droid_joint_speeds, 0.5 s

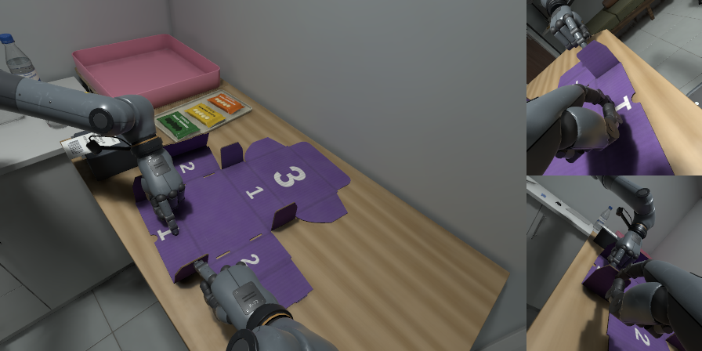R joints -7 62 -17 134 96 -47 -49, 382 -118 41, 6 38 -92, 21 90 38, 0, tips 36 77 95, 30 114 119, 6 40 65, -13 38 59. L joints 29 68 -47 124 90 -57 -44, 426 134 12, 0 1 -100, 5 100 1, 0, tips 35 -77 94, 30 -111 121, 6 -40 65, -13 -37 59. Torso joints 651. Base. Camera 258 -290 551, 54 46 -70, 70 -71 8

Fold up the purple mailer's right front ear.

[0.56, -0.28, -0.73, -0.04, -1.02, -0.13, 0.83, 0.99, 0.000, 0.000, 0.000, 0.000, -0.003, 0.003, 0.000, 0.000, 0.000, 0.000, 0.000, 0.000, 0.00, 0.00, 0.00, 0.00, 0.00, 0.00, 0.00, 1.00, 0.000, 0.000, 0.000, 0.000, 0.002, 0.000, 0.000, 0.000, 0.000, 0.000, 0.000, 0.000, 0.000, 0.000, 0.000, 0.000]
